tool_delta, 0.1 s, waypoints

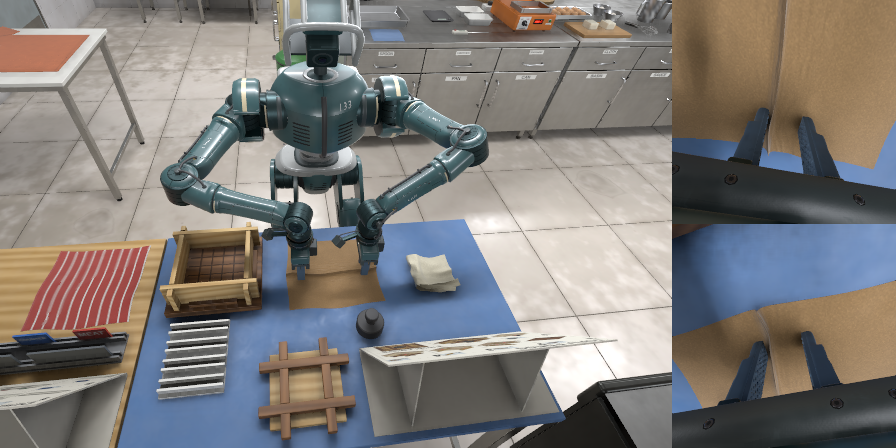R -64 849 627, 0 100 0, -9 0 100, 37. L 114 849 647, 0 100 0, -9 0 100, 32. Base. Camera 862, 3 72 69, 100 -4 0

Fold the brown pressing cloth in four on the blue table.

R501500504499501500492 L500501504500499500492 B500500500
